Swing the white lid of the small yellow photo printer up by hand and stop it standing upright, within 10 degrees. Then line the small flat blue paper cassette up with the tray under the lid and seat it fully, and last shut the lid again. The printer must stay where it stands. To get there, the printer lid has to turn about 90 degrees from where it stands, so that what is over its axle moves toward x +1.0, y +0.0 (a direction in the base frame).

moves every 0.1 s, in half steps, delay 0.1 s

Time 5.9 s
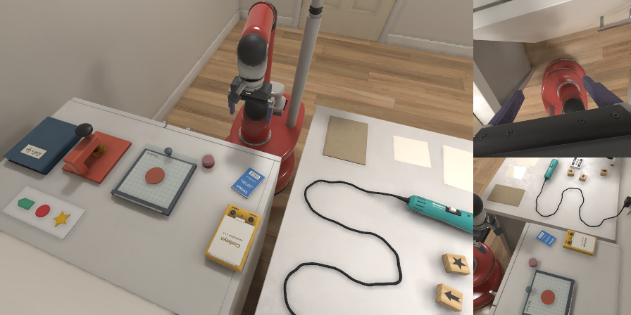C554 R508648399500600500407500536110e522610482

hold
R497488490498500499500
R496470473496500500500
R492450449490500504500
R491436432484502507500
R490434418479502509500
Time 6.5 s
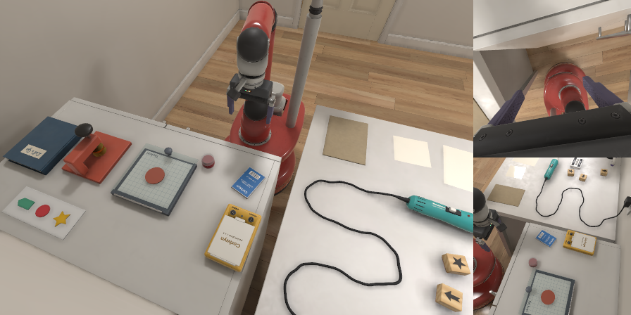C554 R507639390497600494407500537110e520609475

R489438409477502510500
R490448401472500510500
R490460397471500512474
R490472392469502513500
R490482390469502513500
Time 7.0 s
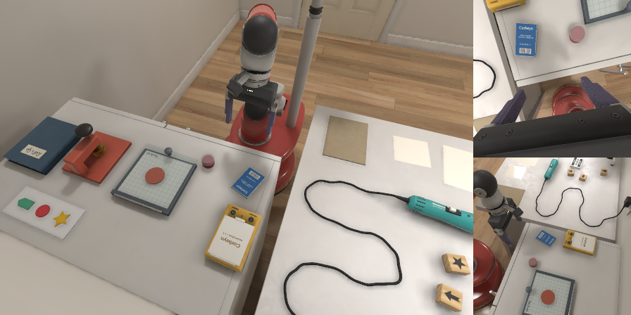C554 R505627364487595471408499538089e518609459

R490490390469502513500
R489496388469502511500
R489502390469502511500
R488506392469500511500
R487510393469500511500
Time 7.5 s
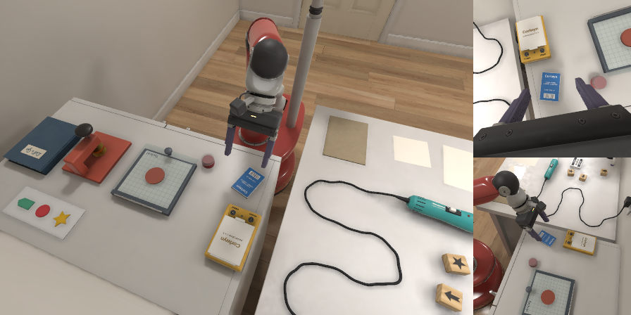C554 R502627336478583449408500540084e517611446

R484514394472502510500
R485518403477502508500
R486518417484500508500
R487516436490500504500
R490510455
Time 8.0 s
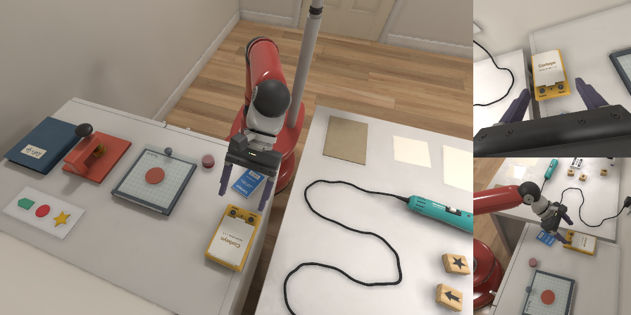C554 R499631312472572436408500540084e517615433

R493506475
R497502490
hold
hold
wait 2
R498498504
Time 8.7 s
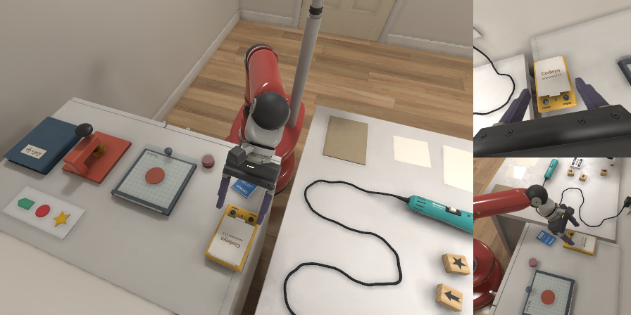C554 R498632309472571436409500540084e516617430

R498496506
hold
R498496504
hold
hold
R498512495
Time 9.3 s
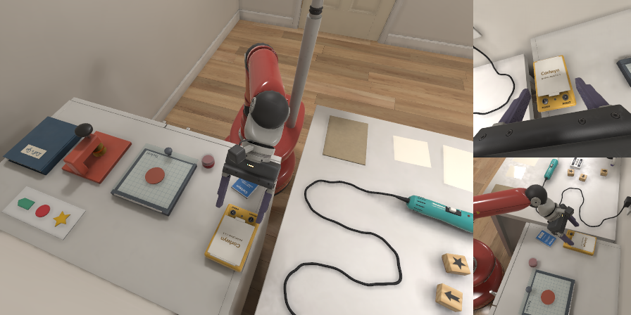C554 R498632309472571436409500540084e516617430

R496526488
R496536488
R498532495
R498522499
R499514502
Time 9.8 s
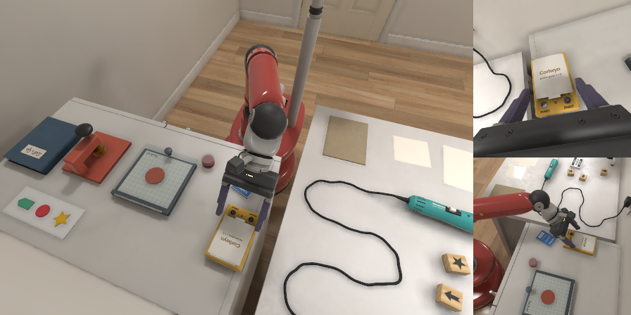C554 R498639307472571436409500541084e516617430

R499508502
R499504502
hold
hold
R499498502500500500497
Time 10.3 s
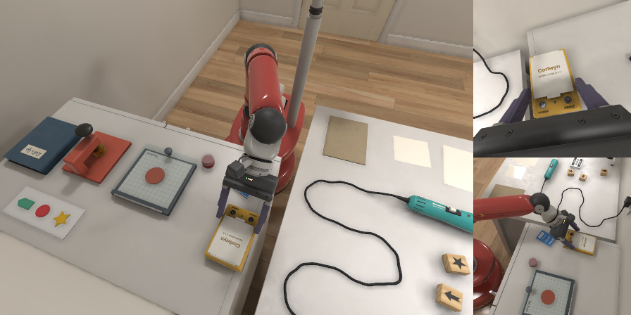C554 R498641307472571436409500540084e516617430

R499498502500500500496
hold
R499498502498500499497
hold
R498498504500500500497
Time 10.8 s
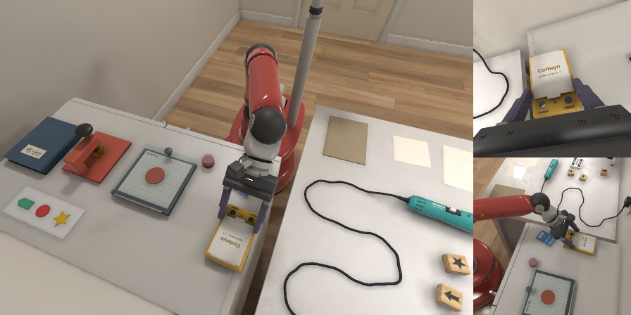C554 R498641307472571435409500540077e516617430

hold
R499498502
hold
R499492502497500501500
R499486502497500501496
R497476501495500502509
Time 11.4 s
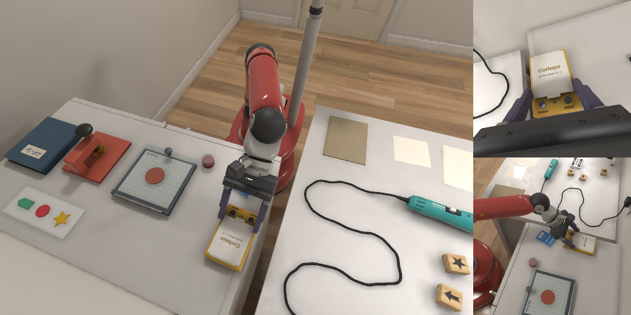C554 R498639307471570435409500540076e516617430

R496472498495500502500
R496458494492500503500
R494452489490500504500
R492450484489500506500
R487450478487500506500
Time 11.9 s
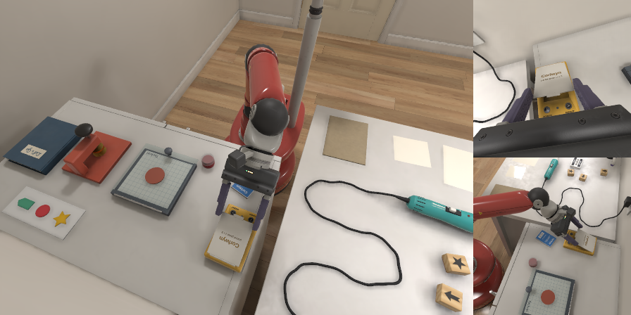C554 R497630304469565430409500540076e516617429

R485452472488500504500
R483456467488500504500
R482464465490500504500
R481468462489500506500
R480476459489500506500
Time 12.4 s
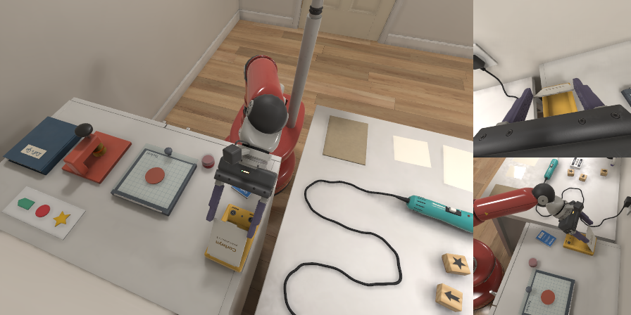C554 R493620295467557425408500540076e515622419

R480482459490500504500
R482488465490500503500
R484494470492500503500
R487498478494500504500
R492500484495500502510
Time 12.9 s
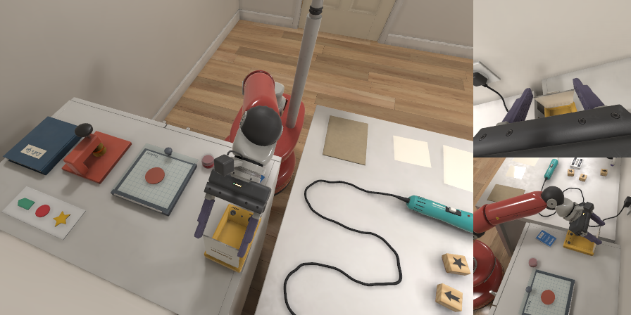C554 R489617286465550421409500540076e514629410

R495500491497500501508
hold
hold
hold
hold
R511500526501500498500
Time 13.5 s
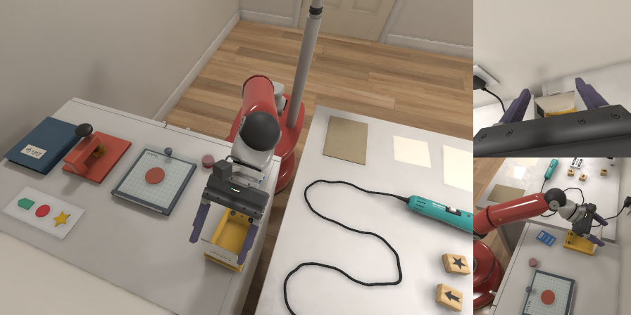C554 R488618285464549420409500540084e514630409

R521502554503502497500
R532500586509508495500
R537508601515512491500
R539516606520514489500
R537518610520516487497
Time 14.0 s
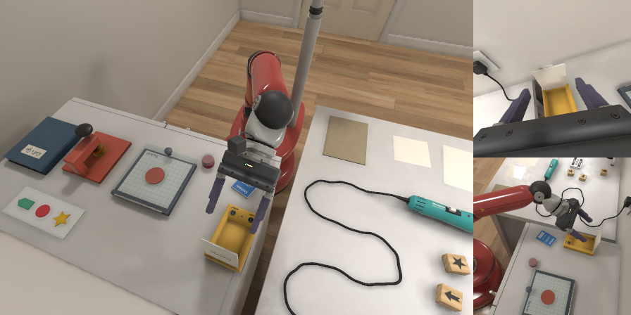C554 R496620305462557427412501547084e519617429

R536522609523518486500
R535526611523518486497
R532536608523518486500
R532546603522518487497
R526550586519514490500
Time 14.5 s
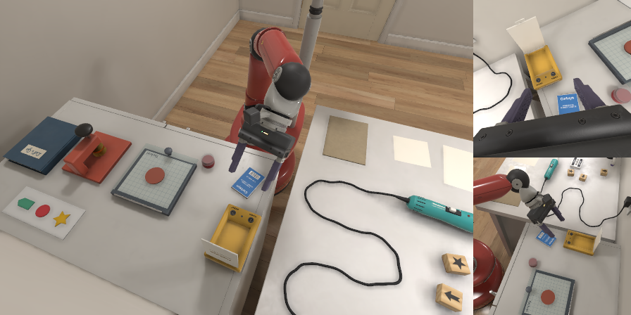C554 R505628332460574445420501560075e521611447

R521550567514510493497
R514542546509506495500
R511532532504504495497
R506516517
R501506507
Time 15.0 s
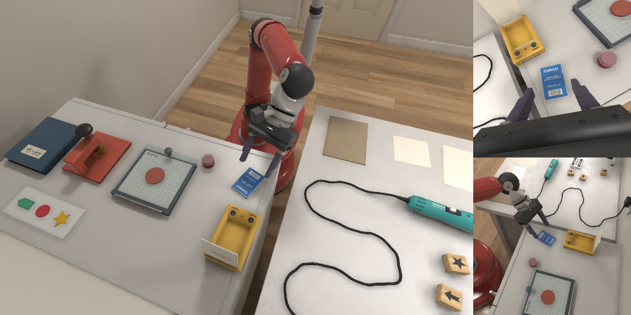C554 R509638343461579453423500564069e521610455

hold
hold
R496508498500500500497
R494520498
R494526498
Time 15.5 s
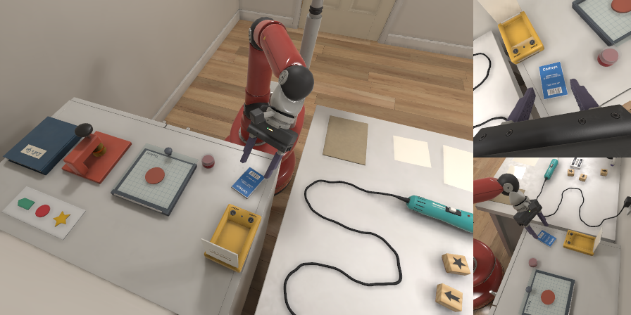C554 R509640342461579453423500564066e521610455

R496524500
R497520501
R497516501
R499510502500500500497
R499504502500500500497
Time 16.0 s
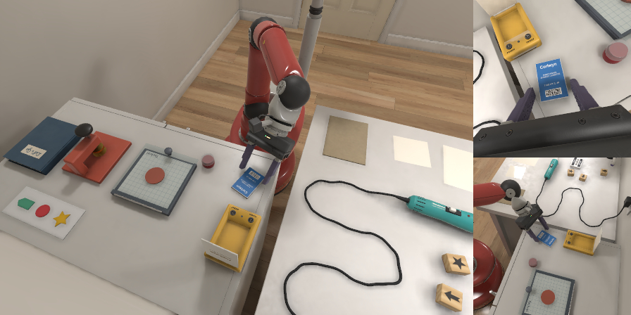C554 R508645342461579453423500564063e520610456

R499500502
hold
R499498502500500500497
R499498502
R499498502500500500497
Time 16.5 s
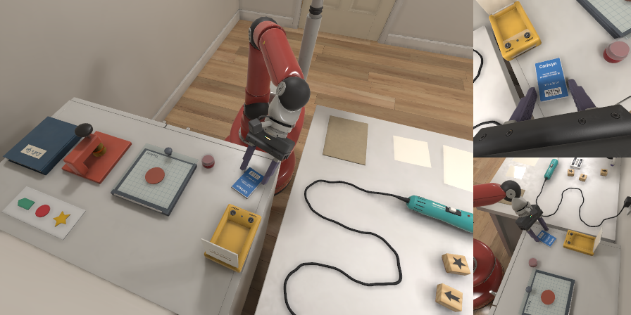C554 R508645342461579453423500564060e520610455

hold
R499498502500500500497
hold
R499498502500500500497
hold
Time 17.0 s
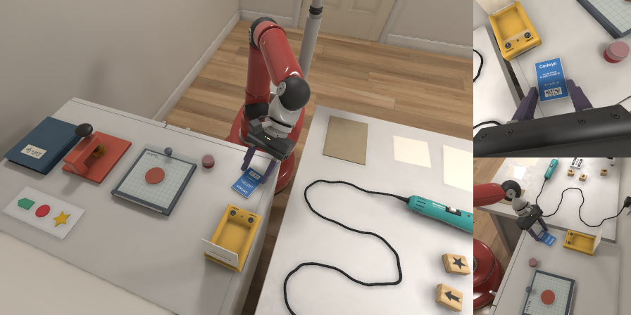C554 R508645342461579453423500564054e520610455

R499490502
R499476502
R496456494500496500500
R493436480500492500500
R486438454500486500500
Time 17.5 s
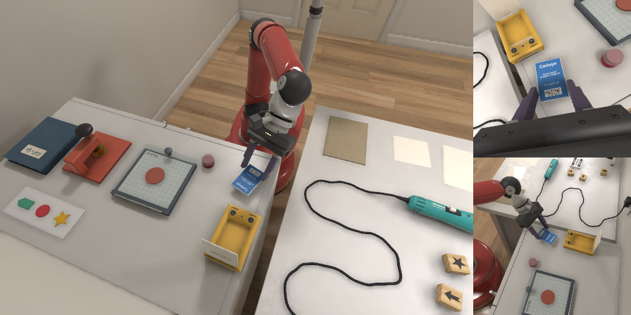C554 R508637340462579452422500562054e521610453

R478456422498480499500
R470478399498476499500
R466496393500474500500
R469508401499476502500
R472514415497482501500
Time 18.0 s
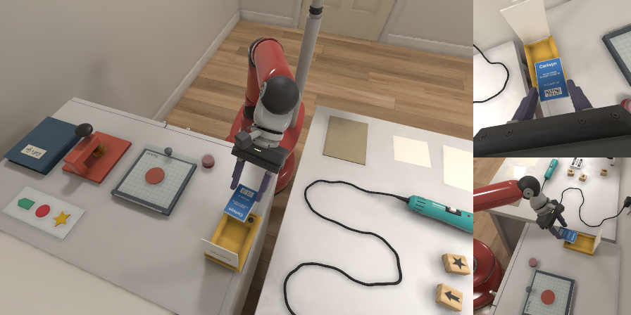C554 R501633316472580446411500546054e518617430

R477512435497488501500
R481512451
R489508469498498499500
R494502487
hold
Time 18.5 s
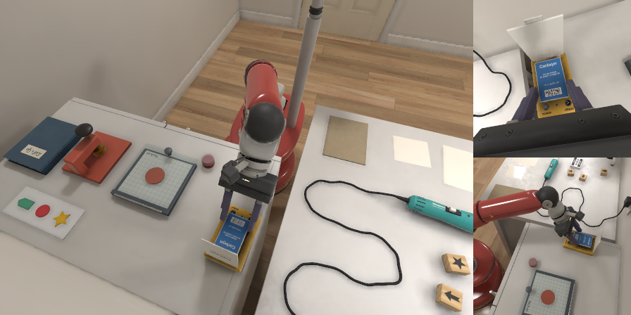C554 R497636305475579444409500541054e516623418

R498498504
hold
R498502499502500501500
R494506493505500498500
R493512491508500497500
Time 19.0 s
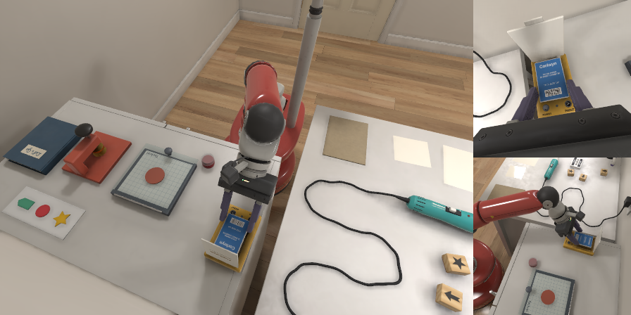C554 R497636304475580445409500541054e515624416

R494512493506500496500
R498512499505500498500
R498512504
R499512502
R499508502
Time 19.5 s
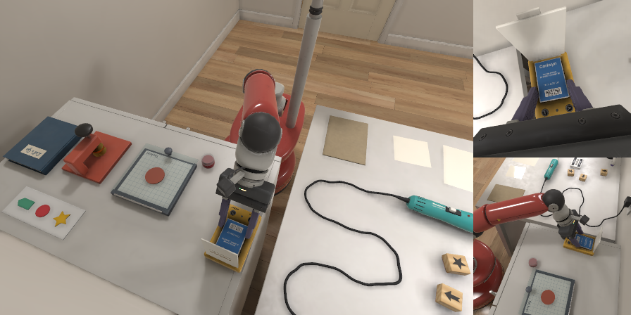C554 R496640303477582448409500541054e515626413

R499506502
R498504504
R498502504500500500507
hold
hold
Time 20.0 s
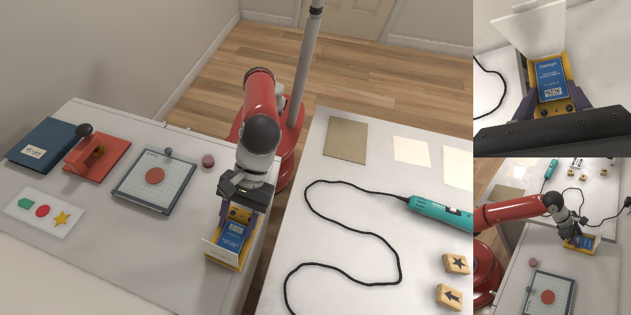C554 R496641303477582448409500541061e515626414

hold
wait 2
R497478497492500503489
R495456491482500508500
R494434487471500512500
R492430484466502514500
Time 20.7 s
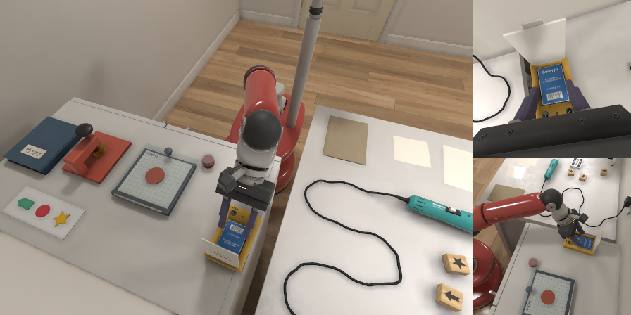C554 R495634301473575440409500541050e516624417

R490432477466502514500
R485436472465500516500
R482436469465500516500
R481436466466500514500
R479454455474500511500
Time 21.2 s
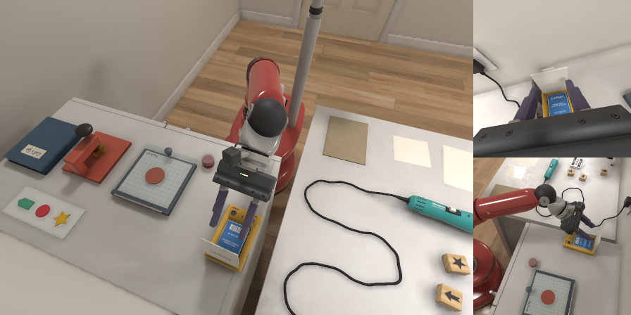C554 R492618293464550421409500541050e517622420

R474480446484500507500
R476504453
R483516472
R498510499503500499500
R508504523506500496500
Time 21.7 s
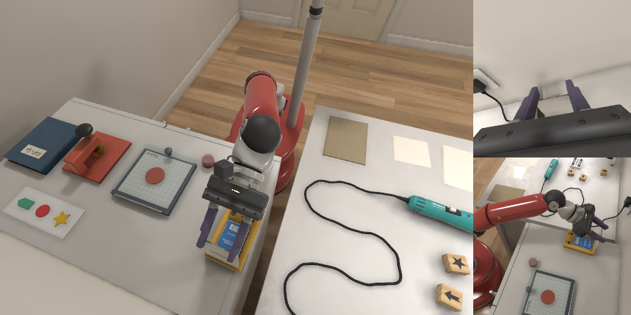C554 R488618284463545419409500542050e516628411

R518502542511500494500
R520508551514500493500
R523516555516500493500
R523526555516500493500
R523534550516500492500
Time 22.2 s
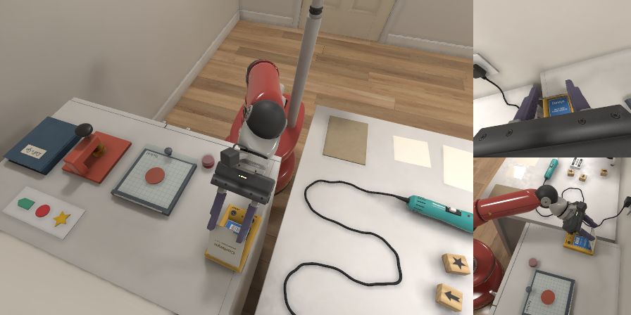C554 R493621296466555424409500541050e517621421

R518542546518500492500
R515546538517500494500
R511548531516500493500
R508548523514500493500
R504544517511500494500
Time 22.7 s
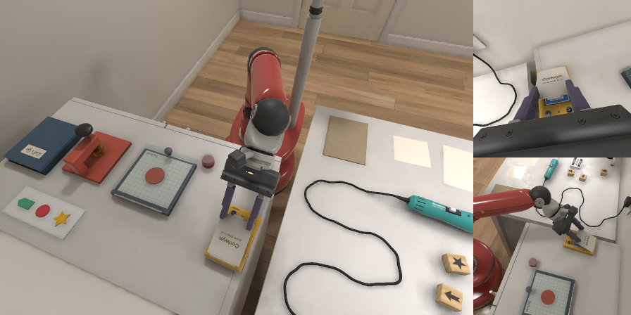C554 R497633304469568433409500541050e518618428

R503534510508500497500
R500526506505500498500
R499522502
R499520502
R501520503
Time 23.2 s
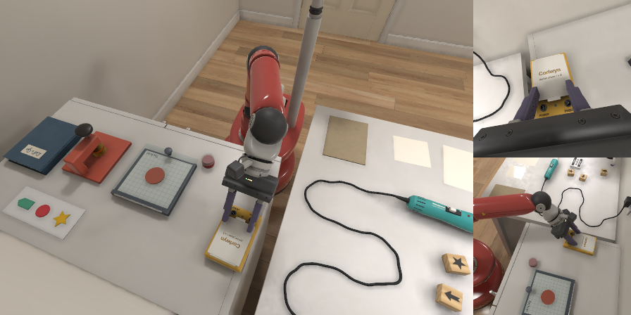C554 R497639306471570435409500541050e518617429

R499524502
R498528499
R498528499
hold
R497528497
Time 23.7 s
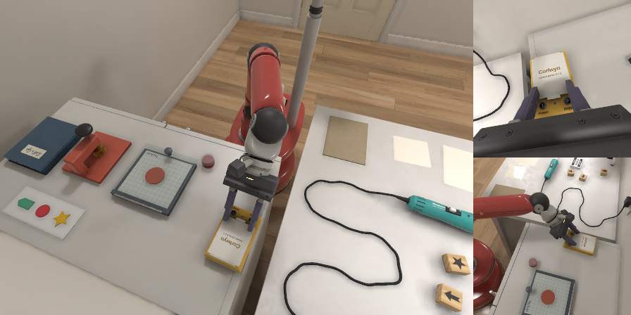C554 R498640306470569434409500541050e518617430

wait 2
R497512497
R497494497
R499470502
R505444515501500498540
R515428538500500500540
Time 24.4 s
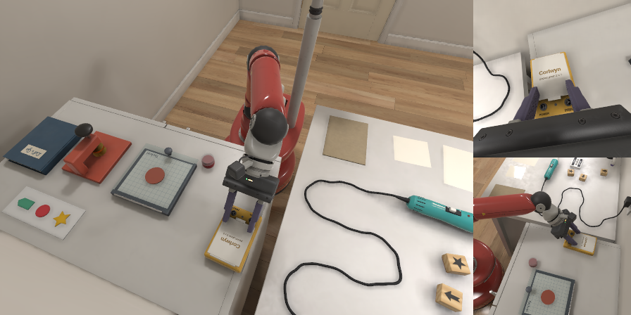C554 R498637306471571436409500541050e518618428

R522428552500500500540
R525436560500500500539
R525448560
R522460552
R516470541
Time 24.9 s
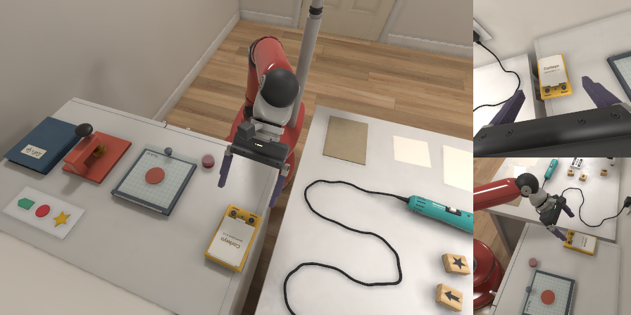C554 R504621319471571436409500541110e520614438

R508484523
hold
hold
hold
hold
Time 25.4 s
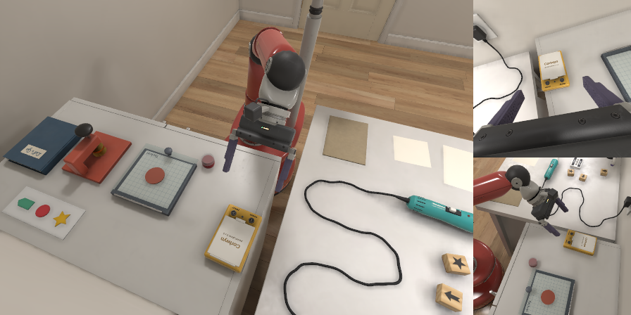C554 R505619322471571436409500541110e520613440

hold
hold
hold
hold
hold
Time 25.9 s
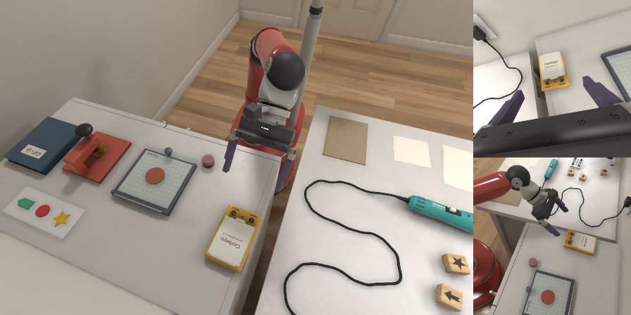C554 R505619322471571436409500541110e520613440

hold
hold
hold
hold
hold
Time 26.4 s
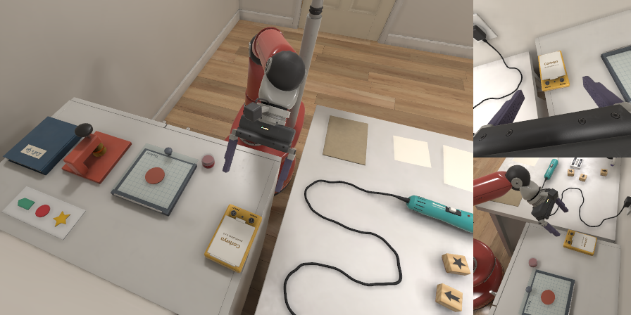C554 R505619322471571436409500541110e520613440

done
